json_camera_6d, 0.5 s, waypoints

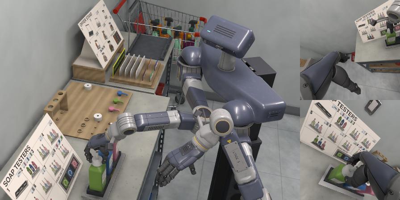R -212 240 1564, -7 82 57, -95 -22 20, 34, tips 12 21 124, 25 70 125, 6 71 125, -10 43 56, -22 42 51. L 85 240 1251, -6 82 57, 95 -12 27, 96, tips 15 12 123, 21 -106 124, 4 -106 125, -13 -107 122, -28 -104 102. Base. Camera 1286, 6 -82 -57
{"right": {"position": [-0.212, 0.240, 1.564], "rotation": [-0.289, 0.534, -0.795, -0.955, -0.221, 0.199], "gripper": 0.034, "thumb": [0.012, 0.021, 0.124], "index": [0.025, 0.070, 0.125], "middle": [0.006, 0.071, 0.125], "ring": [-0.010, 0.043, 0.056], "little": [-0.022, 0.042, 0.051]}, "left": {"position": [0.085, 0.240, 1.251], "rotation": [-0.292, -0.565, 0.772, 0.955, -0.120, 0.273], "gripper": 0.096, "thumb": [0.015, 0.012, 0.123], "index": [0.021, -0.106, 0.124], "middle": [0.004, -0.106, 0.125], "ring": [-0.013, -0.107, 0.122], "little": [-0.028, -0.104, 0.102]}, "base": [0.000, 0.000, 0.000]}

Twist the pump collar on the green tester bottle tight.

{"right": {"position": [-0.212, 0.240, 1.563], "rotation": [-0.174, 0.558, -0.812, -0.983, -0.150, 0.107], "gripper": 0.045, "thumb": [0.013, 0.015, 0.124], "index": [0.025, 0.076, 0.125], "middle": [0.006, 0.076, 0.126], "ring": [-0.010, 0.043, 0.056], "little": [-0.022, 0.042, 0.051]}, "left": {"position": [0.085, 0.240, 1.251], "rotation": [-0.292, -0.564, 0.772, 0.954, -0.119, 0.274], "gripper": 0.096, "thumb": [0.015, 0.012, 0.123], "index": [0.021, -0.106, 0.124], "middle": [0.004, -0.106, 0.125], "ring": [-0.013, -0.107, 0.122], "little": [-0.028, -0.104, 0.102]}, "base": [0.000, 0.000, 0.000]}
